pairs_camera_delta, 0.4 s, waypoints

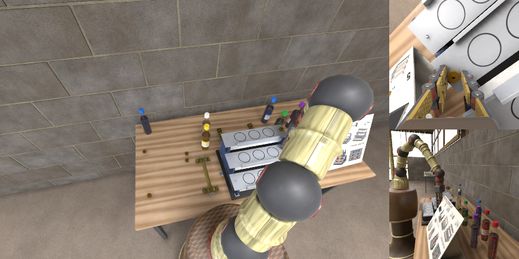R 506 100 967, 0 63 78, -90 -34 28, 27. Base. Camera 1720, 0 -63 -77

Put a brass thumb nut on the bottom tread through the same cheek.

position x=+1 y=-1 z=-1 rotation rx=+0.0 ry=+0.3 rz=+0.3 grip=+7 | base forward=+0 left=+0 turn_left=+0.0
